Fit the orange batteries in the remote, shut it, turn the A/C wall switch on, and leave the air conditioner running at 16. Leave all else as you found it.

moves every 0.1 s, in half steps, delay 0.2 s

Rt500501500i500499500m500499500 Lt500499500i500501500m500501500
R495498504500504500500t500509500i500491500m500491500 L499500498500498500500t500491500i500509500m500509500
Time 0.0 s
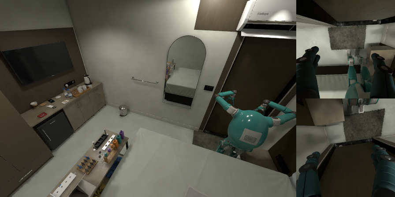C535 R939803593500600500410500544126t500425646i512574647m488574647e989755538 L860804658500600500589501455126t500575645i512426647m488426647e789763647

R484492510500510500500t500512500i500488500m500488500 L499498498500496500500t500488500i500512500m500512500e497490499
R472486518500520500500t500511500i500489500m500489500 L496496495500494500500t500489500i500511500m500511500e495482498
R462482524500528500500t500508499i500490499m500490499 L495492491500490500500t500491500i500511500m500511500e490480497
R455480528500530500500t500507500i500489500m500489500 L492492490500488500500t500493500i500511500m500511500e490486497
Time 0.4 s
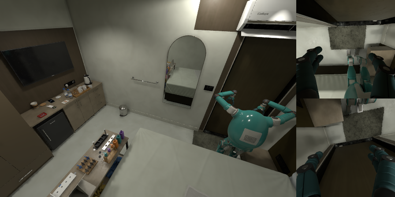C535 R936801595500600500414500552109t500436646i512562647m488562647e988755542 L860803658500600501591501458109t500564646i512437647m488437647e788761647

R455480528500530500500t500506500i500489500m500489500 L492490488500486500500t500494500i500511500m500511500
R462482526500528500500t500506500i500488500m500488500 L494488487500484500500t500494500i500511500m500511500
R471488519500522500500t500507500i500489500m500489500 L494490487500486500500t500494500i500511500m500511500
R482492510500528500500t500508500i500496500m500496500 L494490487500486500500t500493500i500509500m500509500
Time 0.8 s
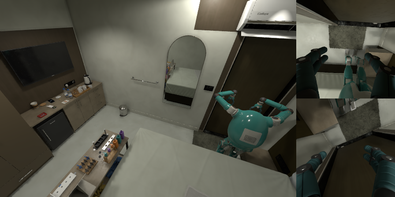C535 R926797601500600500428500570089t500444646i512550647m488550647e983753553 L858801655499600501595501468089t500556646i512450647m488450647e787758646

R493496505500544500500t500508500i500495500m500495500 L494490487500484500500t500492500i500504500m500504500
R500500500500564500500t500508500 L492490488500484500500t500491500i500503500m500503500
R500500500500580500500t500498500i500499500m500499500 L492490488498486501500t500502500i500501500m500501500
R500500500502588499500t500506499i500492499m500492499e500482494 L494490487498486501500t500496499i500508499m500508499
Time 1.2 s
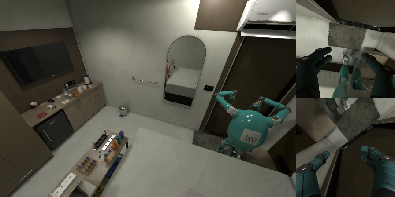C535 R924796602500600500455500590073t500453646i512543647m488543647e981751555 L856799652500600501598501479073t500547646i512457647m488457647e785757645

R500500500502590499500t500501500i500499500m500499500 L493490486500484500500t500499500i500501500m500501500
R500500500500592500500t500504500 L491488486500484500500t500495500
R500498500500592500500t500504500i500499500m500499500 L492488488500486500500t500499500i500498500m500498500
R500500500500592500500t500503500i500501500m500501500 L494490487500486500500t500497500i500499500m500499500
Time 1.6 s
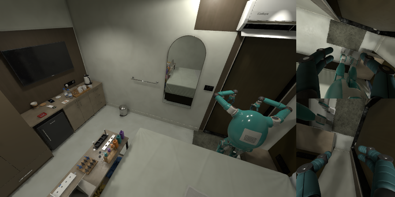C535 R924796602500600500522500598068t500455646i512540647m488540647e981748554 L855796649500600500600501491068t500545646i512460647m488460647e783755645

R500500500500590500500e498482494 L494490487500484500500
R500500500500590500500 L494490487500484500500
R500500500502592499500 L492490488500486500500
R502502499500584500500 L492492488498486501500
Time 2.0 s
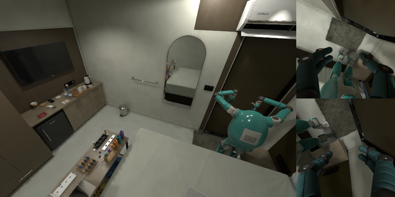C535 R924796602500600500584500553065t500458646i512540647m488540647e980745553 L853794646500600501600500504066t500543646i512460647m488460647e782753644

R500498500500570500500 L494490487498484501500
R493496505500550500500 L494490487500484500500
R484494510500528500500 L494488487500486500500
R472488518500522500500 L492488488500486500500
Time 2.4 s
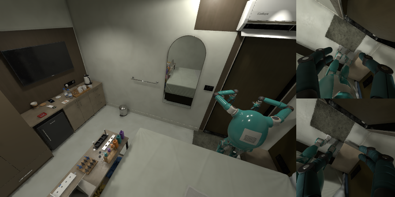C535 R923795603500600500600500510066t500458646i512541647m488541647e980743553 L851792643499600500599500516066t500542646i512460647m488460647e780752643

R462482524500526500500 L492490488500484500500
R457480528500530500500 L492490488500486500500
R455480528502532499500e464474536 L494492489500488500500
R462482524502528499500e466478531 L495494491500490500500
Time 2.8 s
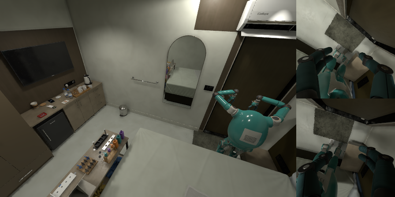C535 R916792607500600499600500492066t500458646i512541647m488541647e974741561 L850790641500600500597500525066t500542646i512460647m488460647e779750642

R471486519500520500500e474488524 L495496493500492500500
R483490512500512500500 L499496496
hold
hold
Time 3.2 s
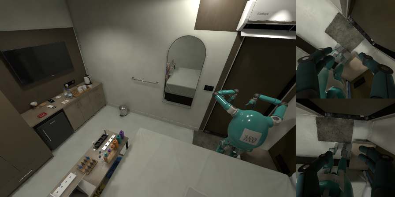C535 R909788612500600500597500476066t500458646i512541647m488541647e968737566 L849788640500600501595500531066t500542646i512460647m488460647e778749642

R500500500
hold
Re498484494
Re495460485
Re489448481 Le500500500
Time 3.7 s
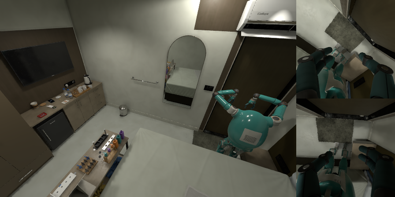C535 R909789612500600500597500476066t500458646i512541647m488541647e968736566 L849788640500600500595500531066t500542646i512460647m488460647e778750642

Re483444481
Re479446482
Re479450482
Re474448481
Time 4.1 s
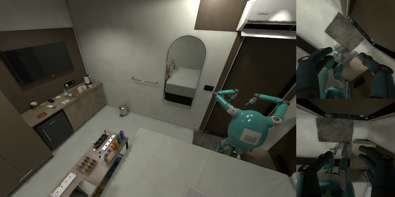C535 R909789612501600500597499476066t500458646i512541647m488541647e965724562 L849789640500600500595500531066t500542646i512460647m488460647e778750642

Re472448480
Re468450481
Re467454484
Re468460486
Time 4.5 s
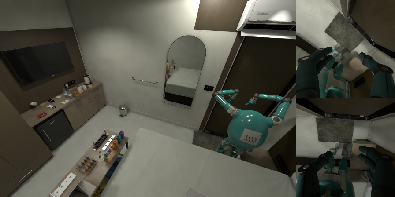C535 R909789612500600500597500476066t500458646i512541647m488541647e958713558 L849789640500600500595500531066t500542646i512460647m488460647e778750642

hold
hold
hold
B500500501
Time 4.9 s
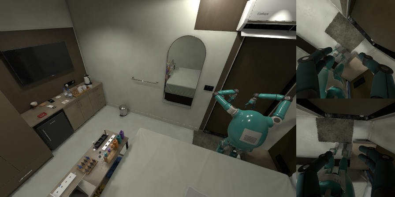C535 R909789612501600500597499475066t500458646i512541647m488541647e954708556 L849789640500600500595500531066t500542646i512460647m488460647e778750642

B501503506
B504507515
B506511525
B508515535
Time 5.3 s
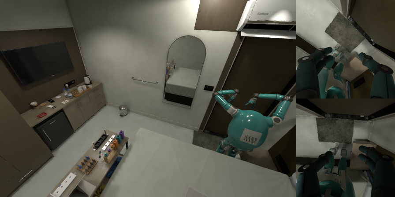C535 R908789613500600500597500477066t500458646i512541647m488541647e953708560 L847788640499600501595500532066t500542646i512460647m488460647e775750642

B510519543
B511523550
B512526557
B514529564
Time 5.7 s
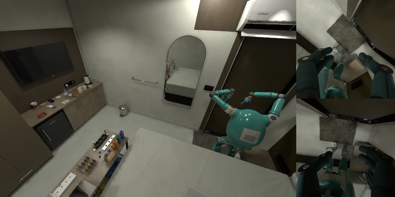C535 R893789626500600500599500488066t500458646i512541647m488541647e942708579 L829788645499600500590500543066t500542646i512460647m488460647e755750638

B515531569
B515533573
B515535577
B516536579
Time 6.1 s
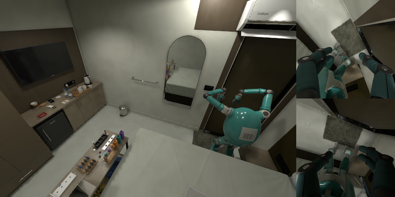C535 R862789643501600500600499508066t500458646i512541647m488541647e919708609 L796789650499600500580500560066t500542646i512460647m488460647e724750627

B516536579
B516536578
B516535577
B516533575
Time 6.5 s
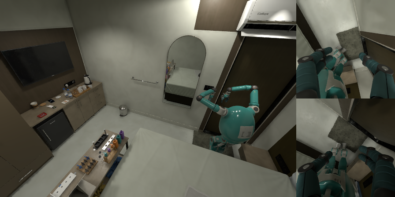C535 R822789655501600500595499532066t500458646i512541647m488541647e885708635 L756789645500600500563500578066t500542646i512460647m488460647e692750605

B515531571
B514530565
B513527559
B511524553
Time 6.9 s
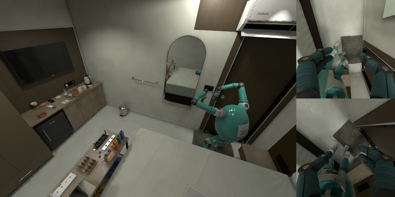C535 R783789657501600500585499553066t500458646i512541647m488541647e850708652 L721789633500600500544500590066t500542646i512460647m488460647e668750580

B509520546
B508516537
B507512528
B505508519
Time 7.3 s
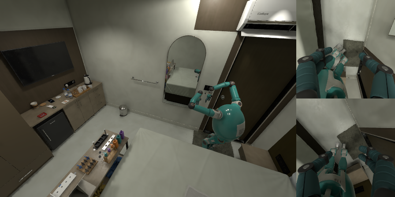C535 R756789653501600500576499565066t500458646i512541647m488541647e826708658 L699789620500600500529500596066t500542646i512460647m488460647e656750561

B502504509
B503503507
L504498499500500500500 B511505517
R498500501498500501500 B522510533
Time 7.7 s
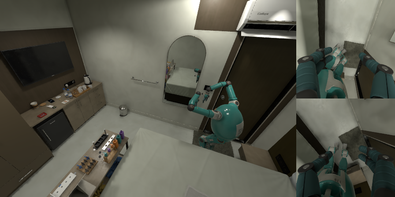C535 R748789651501600500572499569066t500458646i512541647m488541647e819708660 L693789615500600500525500597066t500542646i512460647m488460647e653750556

B532515549
B539519560
L494502502 B542521565
B542522566
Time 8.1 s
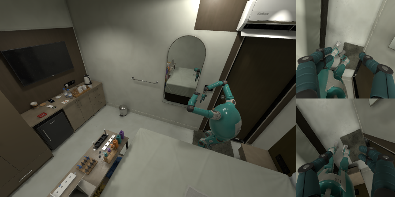C535 R728789652500600500564500577066t500458646i512541647m488541647e793708671 L677788610500600500513500599066t500542646i512460647m488460647e642750544

B539521562
B534517554
B526513541
B516508526
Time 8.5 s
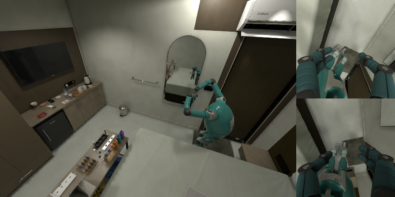C535 R692789648500600500548500588066t500458646i512541647m488541647e754708679 L651789597500600500493500600066t500542646i512460647m488460647e630750526

hold
B502500501
B505499500
B510500502
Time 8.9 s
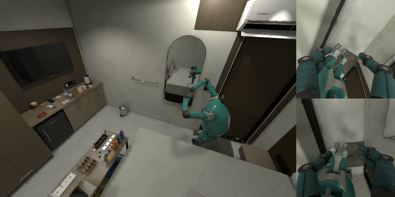C535 R681789645501600500542500591066t500458646i512541647m488541647e744708679 L643789591500600500487500599066t500542646i512460647m488460647e628750521

B515501503
B519501504
R500500500 B523501505
B527501505
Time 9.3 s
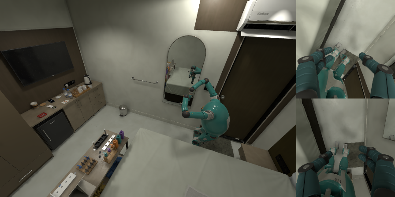C535 R677789648500600500541500591066t500458646i512541647m488541647e739708683 L639789593500600500486500599066t500542646i512460647m488460647e624750524

B530502506
B534502507
B537502507
B541502508
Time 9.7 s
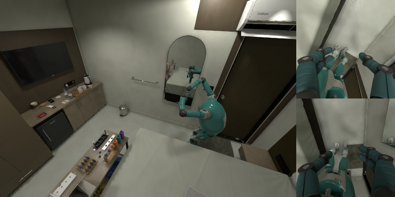C535 R666789653500600500540500592066t500458646i512541647m488541647e726708690 L629788598500600500485500599066t500542646i512460647m488460647e614750529

B544502509
B547503510
B550503510
B554503510
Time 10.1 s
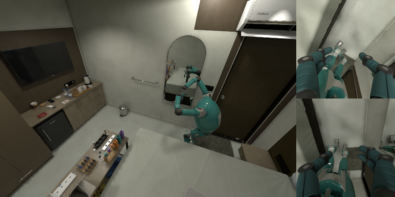C535 R648789661500600500537500593066t500458646i512541647m488541647e706708700 L613788605500600500482500598066t500542646i512460647m488460647e599750536

B556503511
B559503512
B561503512
B563504513
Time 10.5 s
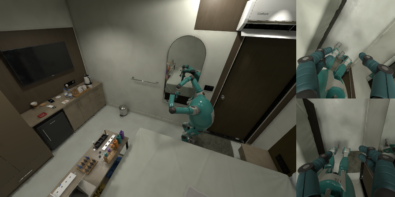C535 R625789671500600500534500594066t500458646i512541647m488541647e681708712 L591788614500600500479500598066t500542646i512460647m488460647e579750544

B565504513
B567504513
B569504514
B571504514
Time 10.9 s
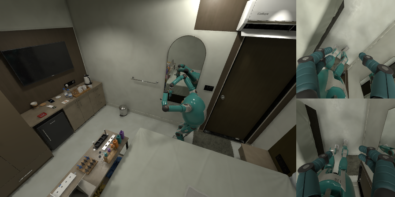C535 R598789681500600500530500595066t500458646i512541647m488541647e652708725 L566788623500600500475500597066t500542646i512460647m488460647e557750553

B572504514
B572504514
B573504515
B573505515
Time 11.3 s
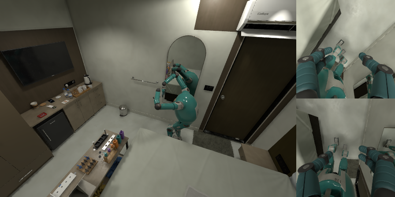C535 R566789692500600500526500597066t500458646i512541647m488541647e618708738 L537789632500600500471500596066t500542646i512460647m488460647e531750562

B574505515
B574504515
B574504515
B574504515
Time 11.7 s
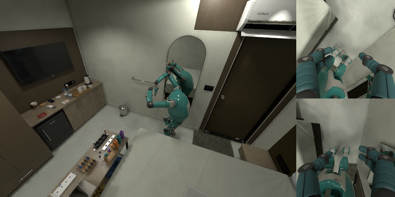C535 R534789701500600500522500598066t500458646i512541647m488541647e583708750 L507788640500600500466500594066t500542646i512460647m488460647e504750570

B573504514
B572504514
B571505514
B570504514
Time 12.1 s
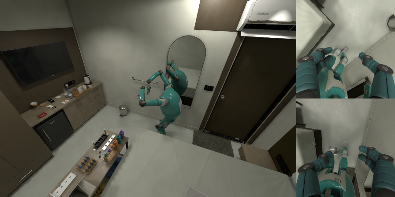C535 R501789709500600500517500599066t500458646i512541647m488541647e548708760 L477789647500600500462500593066t500542646i512460647m488460647e477750577

B569504514
B567504514
B565504513
B563503512
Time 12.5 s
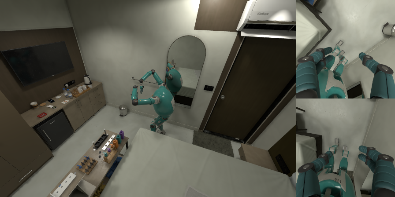C535 R465789716500600500512500599066t500458646i512541647m488541647e515708767 L445789653500600500458500591066t500542646i512460647m488460647e452750582

B561503512
B558503512
B555503511
B553503510
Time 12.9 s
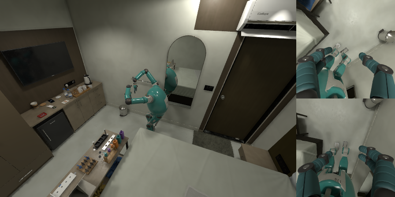C535 R440789720500600500509500600066t500458646i512541647m488541647e485708773 L422789656500600500455500589066t500542646i512460647m488460647e429750585

B550503510
B547503510
B543502509
B540502508
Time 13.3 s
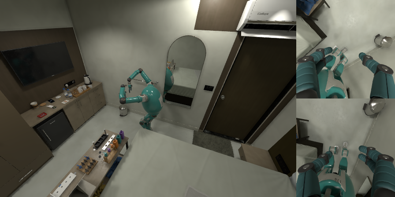C535 R414789722500600500505500600066t500458646i512541647m488541647e460708777 L398789658500600500451500587066t500542646i512460647m488460647e410750587

B537502507
B533502506
B529502506
B526501505
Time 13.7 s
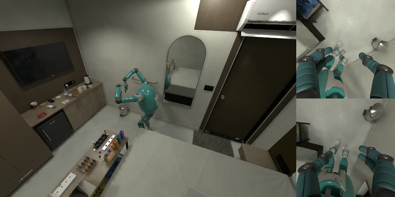C535 R399789724500600500503500600066t500458646i512541647m488541647e442708780 L384789659500600500450500586066t500542646i512460647m488460647e396750589

B522501504
B518501504
B513501503
B509500502
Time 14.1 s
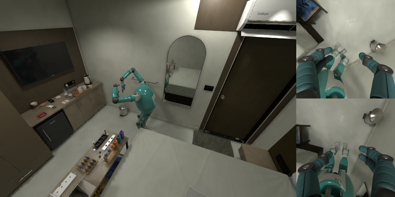C535 R387789724500600500502500600066t500458646i512541647m488541647e430708781 L374789659500600500448500586066t500542646i512460647m488460647e387750589

B506500501
hold
B504500501
B510501503
